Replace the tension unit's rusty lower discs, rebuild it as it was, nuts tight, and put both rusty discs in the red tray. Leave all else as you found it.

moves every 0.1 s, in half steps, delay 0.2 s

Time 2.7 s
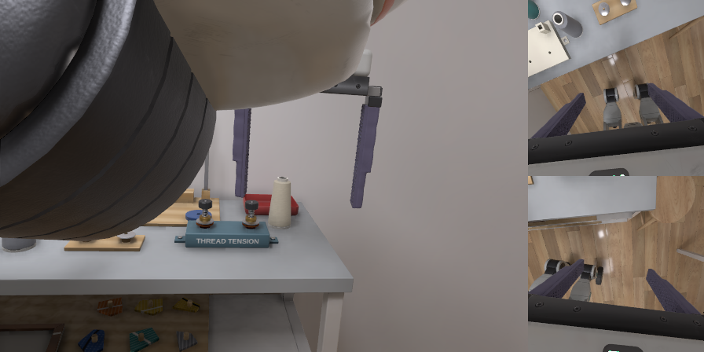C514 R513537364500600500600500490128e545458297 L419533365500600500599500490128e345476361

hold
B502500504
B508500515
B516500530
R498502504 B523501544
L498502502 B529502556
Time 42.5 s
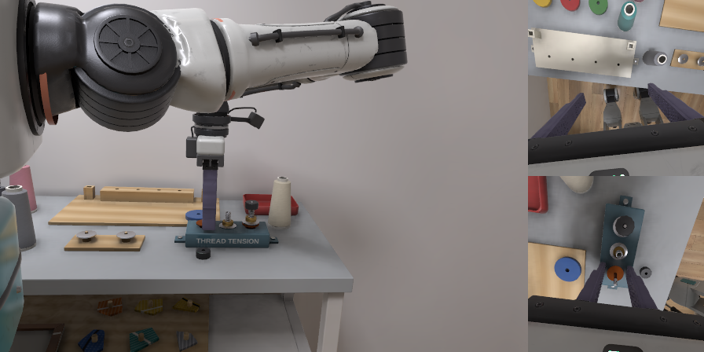C514 R476573430501600500513500401043e532487385 L370533388500600500592500539128e307476349

hold
R500500500500500500482
hold
hold
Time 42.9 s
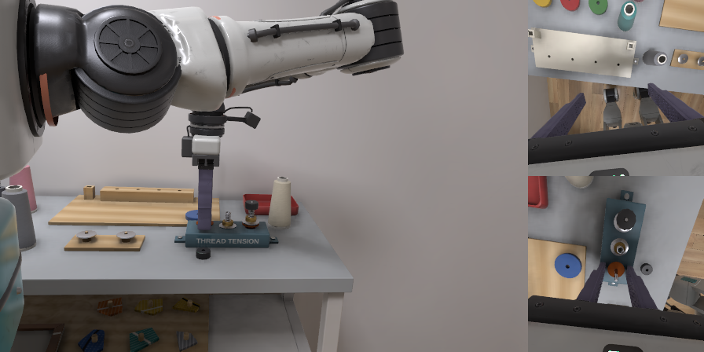C514 R475573430500600500513500401043e532487385 L370532388500600500592500539128e307476349

hold
hold
hold
hold
R500500500500500500504
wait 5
R500478500
R502454500500506500500
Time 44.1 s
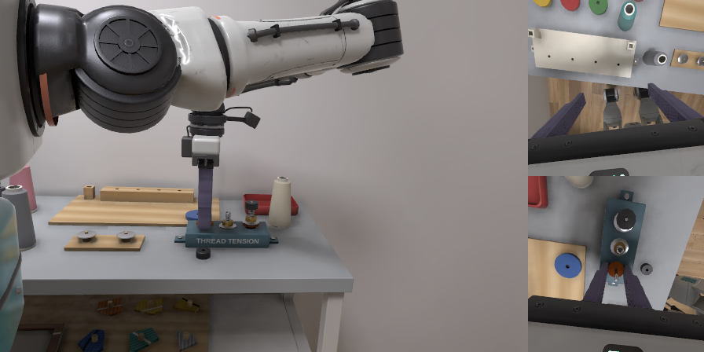C514 R475573430500600500513500401032e532487385 L370532388500600500592500539128e307476349

R500428500500524500500
R502410504500548500500
R511402513500574500500
R518410523500592500500
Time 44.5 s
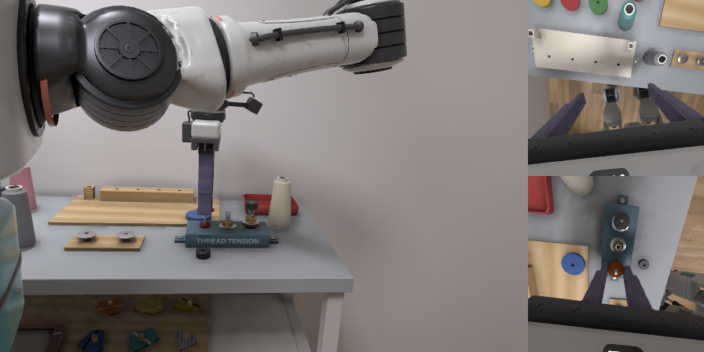C514 R475563430500600500505500400032e533486383 L370532388500600500592500539128e307476349

R524438532498600500500
R531468538500602498500e488474503
R533488542500604498500e490484507
R533496542500604500500
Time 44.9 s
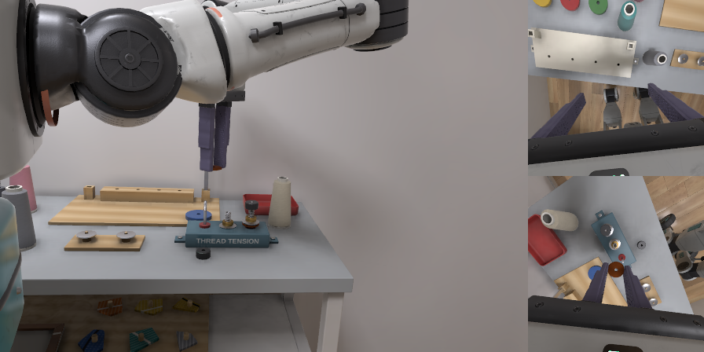C514 R480544436499600500435499424032e531477381 L370532388500600500592500539128e307476349

R533500542500604500500
R531502542502602498500
R531502542502602498500
R531500542502604498500
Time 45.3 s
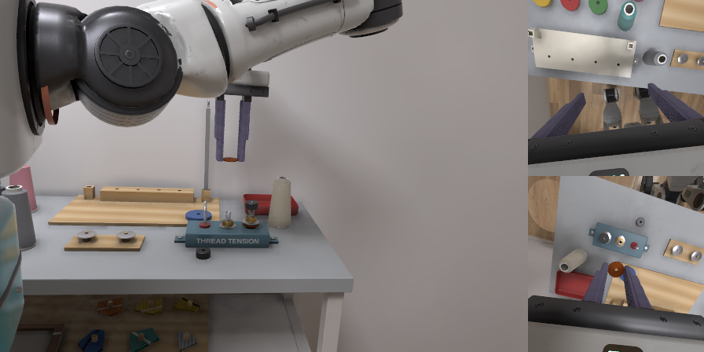C514 R487543445499600499400499493032e528473383 L370532388500600500592500539128e307475349

R531498542500604500500e479484515
R533500542500602500500e479488517
R533500542500602500500e475486520
R531500542500604498500e471484522
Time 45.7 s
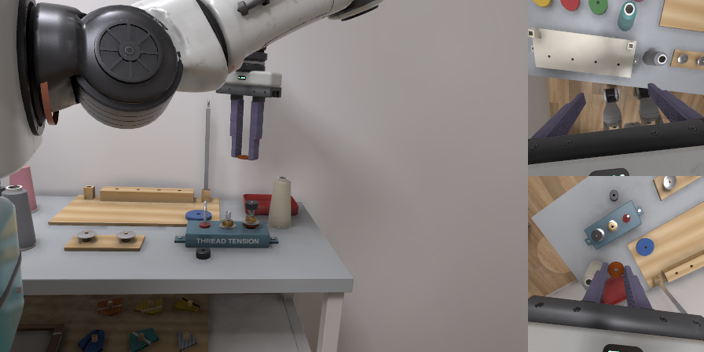C514 R493543453500600500419500559032e525470386 L370533388500600500592500539128e307475349

R531500542500604498500
R533502542502602498500
R533508542502602498500
R531520540500604500500
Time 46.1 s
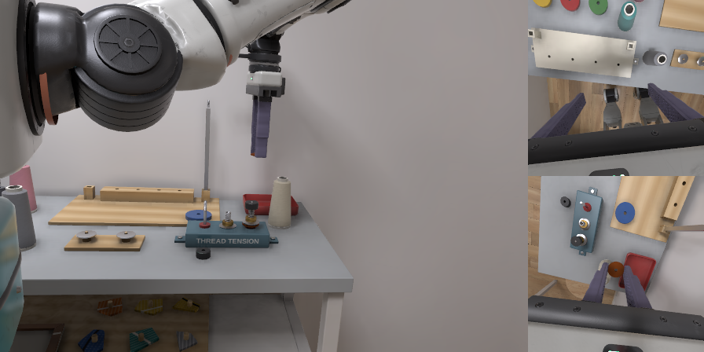C514 R501543464500600499495501600032e517466392 L370532388500600500592500539128e307475349

R531550542500604500500
R533580542502602498500
R533598542502600498500
R529596540502594500500
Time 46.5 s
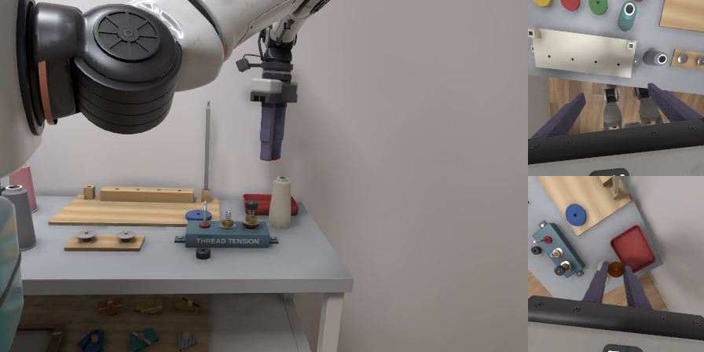C514 R508551473500600499568501574032e509470401 L370532388500600500592500539128e307475349

R522578531502570500500
R513554519502544500500
R507526510502522500500
hold
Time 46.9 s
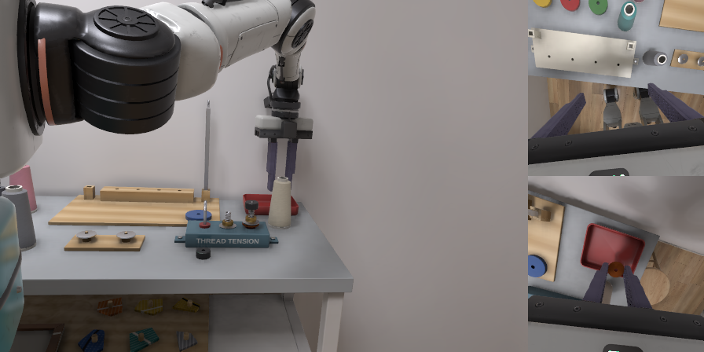C514 R514570480500600499598500521032e504482409 L370532389500600500592500539128e307475349

R500500500
hold
hold
hold
R502510498
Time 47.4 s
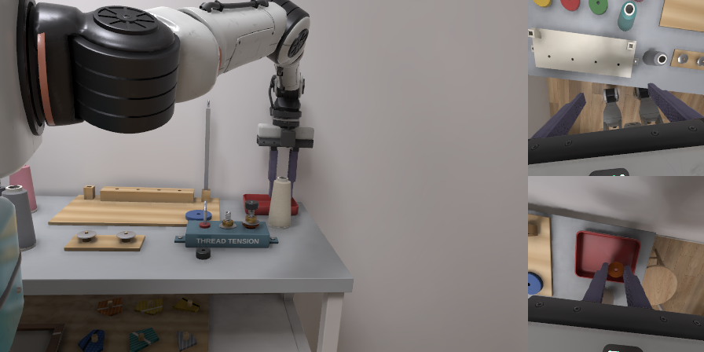C514 R514572481500600500599500515032e504483410 L370532388500600500592500539128e307475349

R504522496e510514499
R504530494
R504532496
R502524498
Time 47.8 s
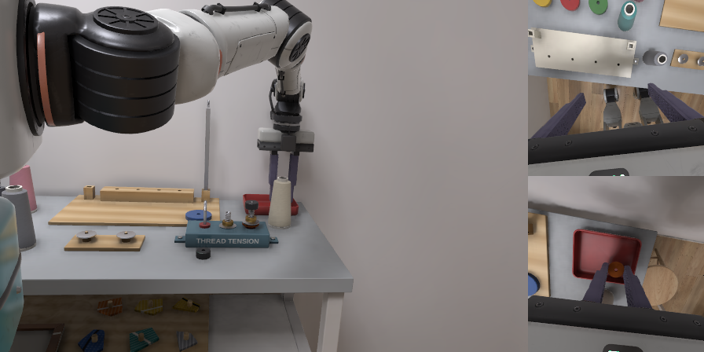C514 R515576480500600500599500515032e505485410 L370533388500600500592500539128e307476349

R502516498500500500510
R500506500500500500507
hold
hold
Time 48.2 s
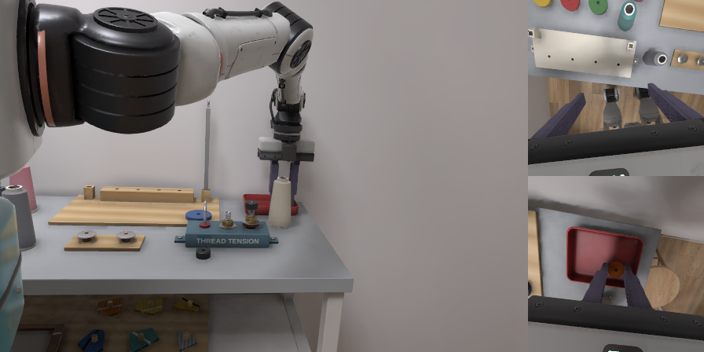C514 R515580480500600500599500515035e505487410 L370532388500600500592500539128e307475349

hold
hold
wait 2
R500480500
R500456500500496500504
